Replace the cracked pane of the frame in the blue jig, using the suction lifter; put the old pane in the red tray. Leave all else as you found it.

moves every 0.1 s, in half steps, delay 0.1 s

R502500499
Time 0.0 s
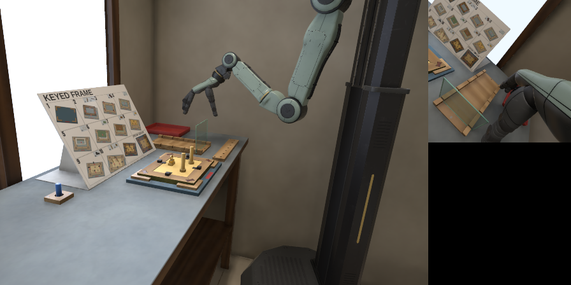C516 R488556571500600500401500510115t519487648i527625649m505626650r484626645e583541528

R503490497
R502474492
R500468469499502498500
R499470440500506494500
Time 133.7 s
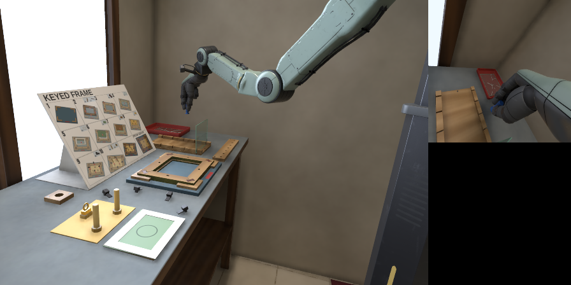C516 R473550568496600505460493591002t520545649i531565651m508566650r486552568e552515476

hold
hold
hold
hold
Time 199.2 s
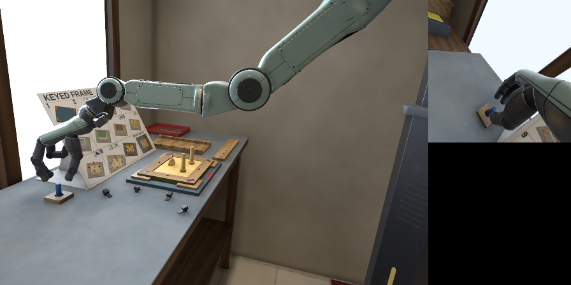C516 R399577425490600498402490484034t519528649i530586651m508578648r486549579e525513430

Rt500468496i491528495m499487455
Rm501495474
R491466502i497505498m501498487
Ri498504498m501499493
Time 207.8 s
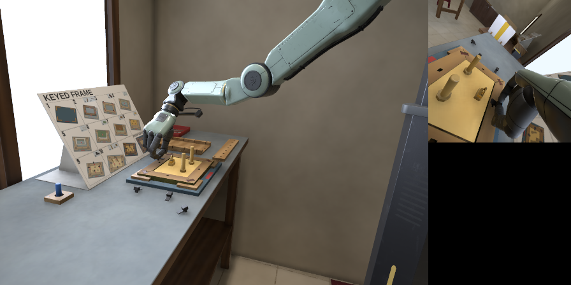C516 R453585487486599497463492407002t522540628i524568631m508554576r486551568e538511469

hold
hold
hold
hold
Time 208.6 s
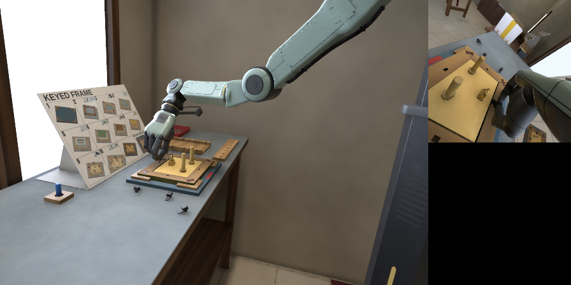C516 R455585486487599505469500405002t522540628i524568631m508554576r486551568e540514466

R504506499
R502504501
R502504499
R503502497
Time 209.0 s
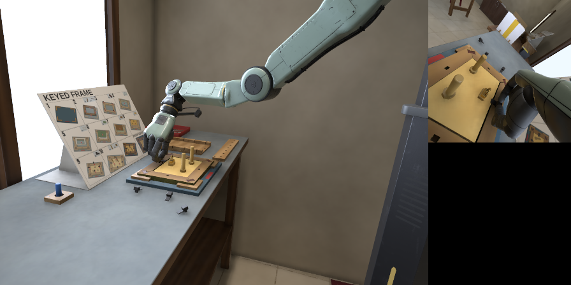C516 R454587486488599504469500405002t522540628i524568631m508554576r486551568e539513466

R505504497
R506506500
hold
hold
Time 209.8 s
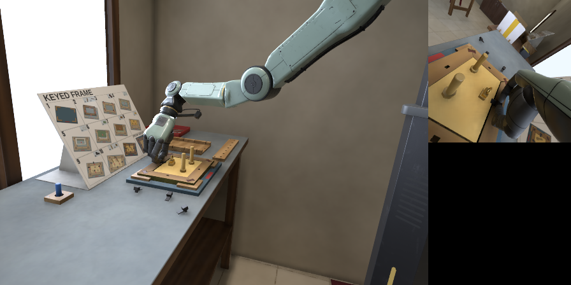C516 R455588486488599505469501405002t522540628i524568631m508554576r486551568e539513466

Rt500503499i501496498
Rt500499500i500499500
Ri500501500
hold
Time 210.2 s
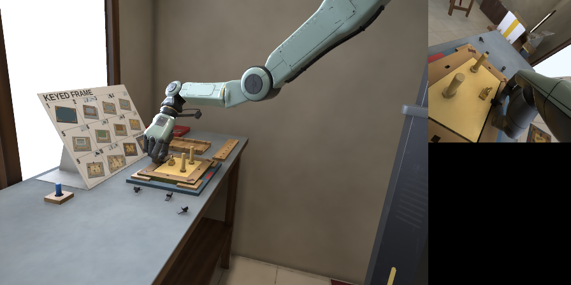C516 R455588486488599505469500405003t522539629i524568632m508554576r486551568e539513466

Rt500499500i500502500
hold
Rt500495500i499505500m500500501r500500501
Rt500492500i499509499m500499506r500498506
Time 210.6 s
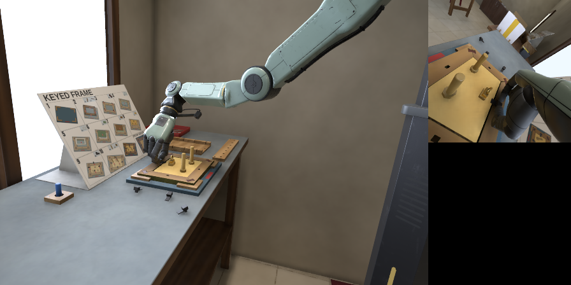C516 R455588486488599505469500405007t522537629i524571632m508554576r486551568e539513466

Rt500495500m500500507r500499506
Rt500499500m500500507r500499507
Rt500502500m500500507r500499506
Rm500499506
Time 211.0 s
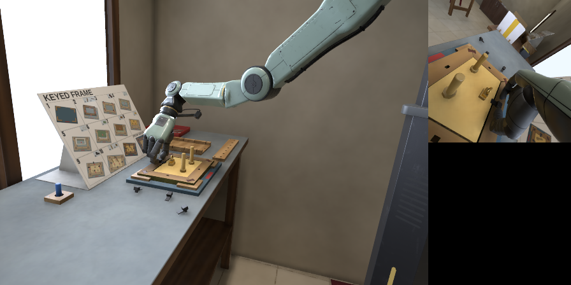C516 R455588486488599505469500405014t522533629i523579631m508553585r486549577e539513466

R504494499r500500503
R504486499
R508486510496504501500
R515492529487508503500
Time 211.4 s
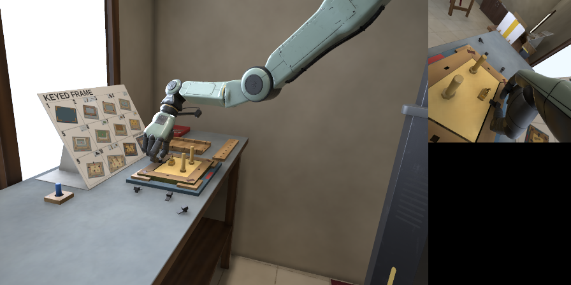C516 R455586487488599504468499405013t522534629i523579631m508552589r486549580e539513467

R517500531485508502500
R512510518
R506516502
R507522496
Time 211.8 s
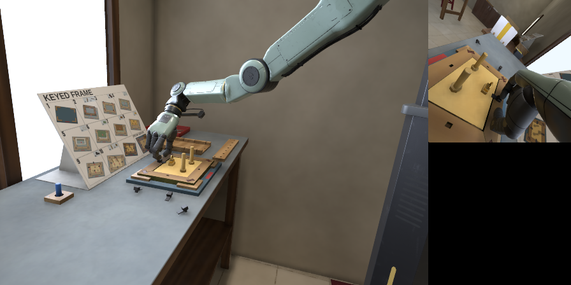C516 R456587491486599497465492407013t522534629i524579629m508552589r486549580e537507473

R508524494
R508522494
R507512496i499500504
R509496498i499501506
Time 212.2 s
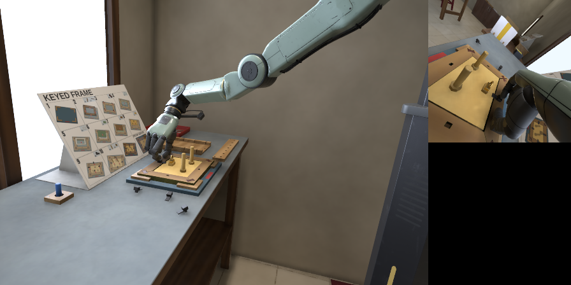C516 R456588491486599496465492407013t522534629i524578627m508552589r486549580e536505474

R509480498
R507474498i499502504
R506480500
Ri500499498
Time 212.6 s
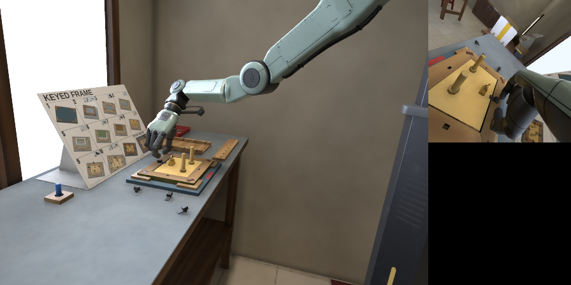C516 R456584491487599498465493407013t522534629i523580633m508552589r486549580e539509472

hold
hold
hold
hold
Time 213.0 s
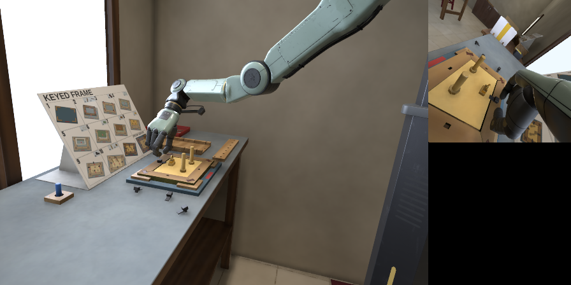C516 R456584492487599497465493407013t522534629i523579631m508552589r486549580e539509472

R504498493
hold
R504498493
hold
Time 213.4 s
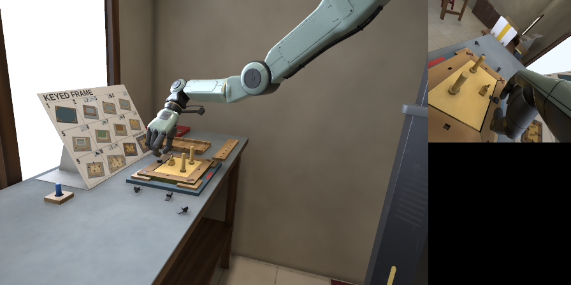C516 R456584491487599497465493407013t522534629i523579631m508552589r486549580e539510471

hold
R502482492500506500500
R500466485498512499500
R499466473496522499500
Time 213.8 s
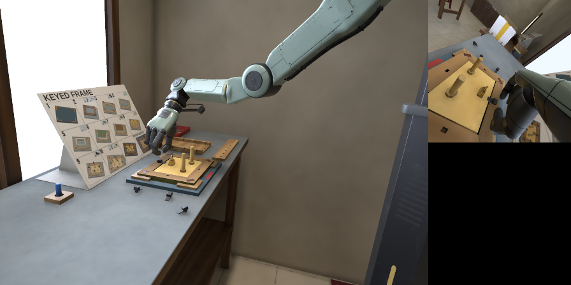C516 R455580490487599498461493408013t522534629i523579631m508552589r486549580e541513469

R496476462494532498500
R495486457492536498500
R494494459490538497500
R494500459491538496500
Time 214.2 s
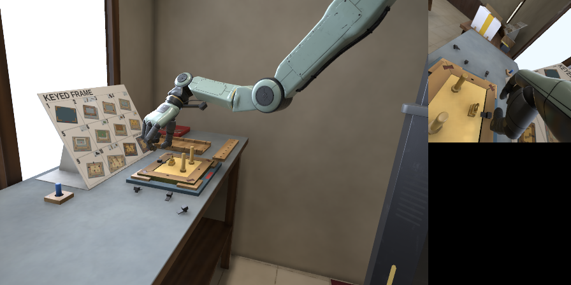C516 R454576482488599496438489422013t522534629i523579631m508552589r486549580e548523460

R494502459493536496500
R496500462494536498500
R498500462492536498500
R498500462492536498500
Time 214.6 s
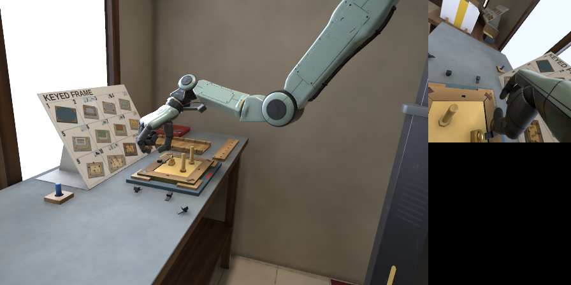C516 R452576474490599494421488440013t522534629i523579631m508552589r486549580e553528453

R497500464492536498500
R497502464492536498500
R499500467492536498500
R497500464492536498500
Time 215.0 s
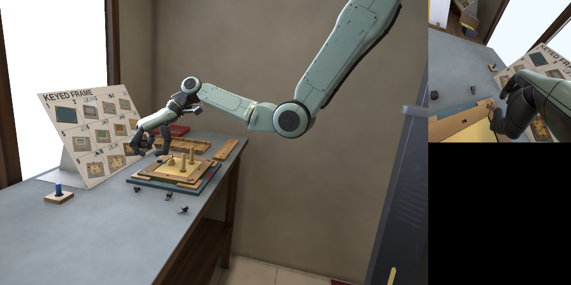C516 R450576464491599491406488469013t522534629i523579631m508552589r486549580e562535443

R495500464492536498500
R496502462492536498500
R496502462495536497500
R496502462495536497500
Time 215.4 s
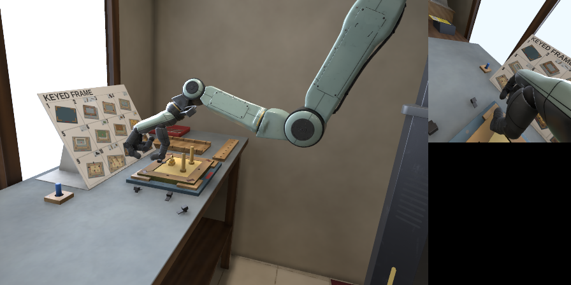C516 R449576455490599488401490497013t522534629i523579631m508552589r486549580e567538436

R496502462492536498500
R495508464492536498500
R495514464492534498500
R495532465493532496500
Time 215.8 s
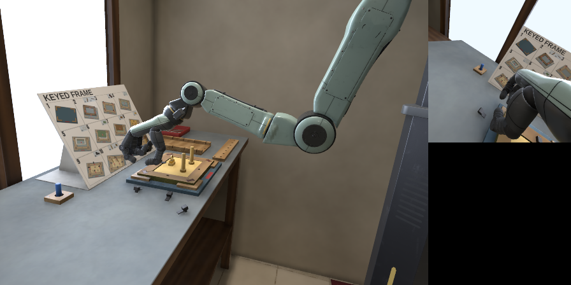C516 R447578447489598485403493525013t522534629i523579631m508552589r486549580e570539430

R496546470495530497500
R499544481496518499500
R502534494
R504522501500502500500
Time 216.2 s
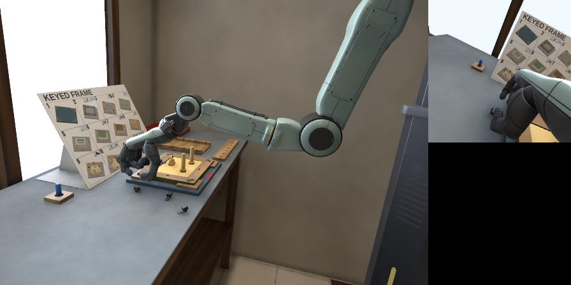C516 R446586442488598484408495538013t522534629i523579631m508552589r486549580e572540428

R505512503
R503506503
hold
hold
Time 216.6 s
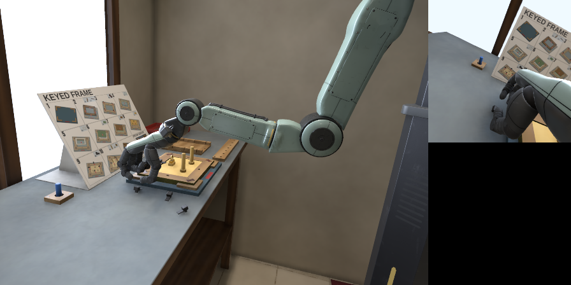C516 R446588442488598484408495539013t522534629i523579631m508552589r486549580e572540428

hold
hold
hold
R505502505
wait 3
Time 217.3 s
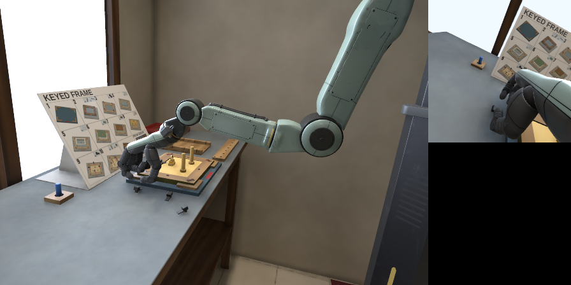C516 R446588443488598484408495539013t522534629i523579631m508552589r486549580e572540428

R504516501500504500500
R506530502500506500500
R506530502500506500500
R506520502499506502500
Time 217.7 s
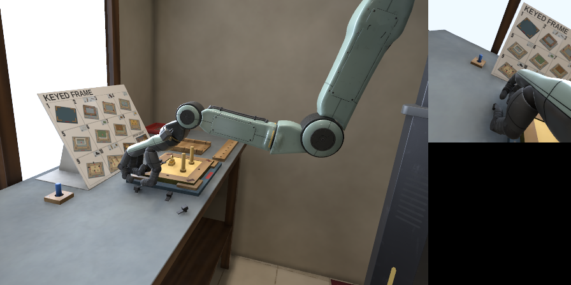C516 R447592443488598485409495541013t522534629i523579631m508552589r486549580e573540427

R504512501
R503508503500502500500
hold
hold
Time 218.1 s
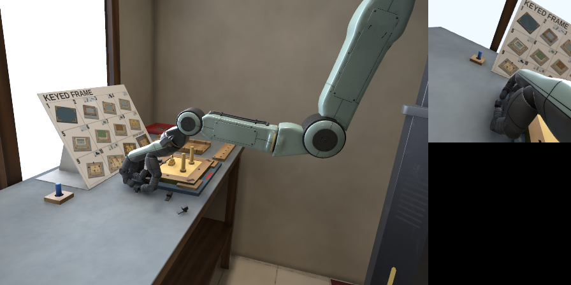C516 R447594443487598485410495544013t522534629i523579631m508552589r486549580e573540427

hold
Rt500503500i500496500
Rt500505500i500495500
Ri500495500
Ri501495500
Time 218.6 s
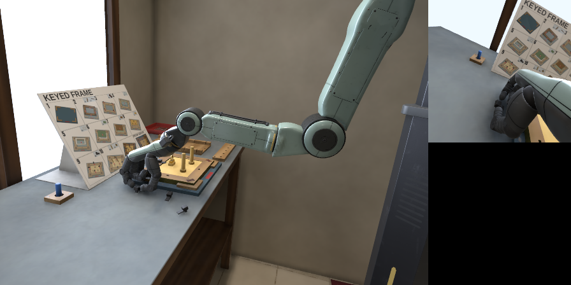C516 R447594443487598485410495544007t522537629i524575631m508552589r486549580e573540427

Ri501495500
Rt500501500i501495500
Rt500502500i500495500
Rt500499500i500499500
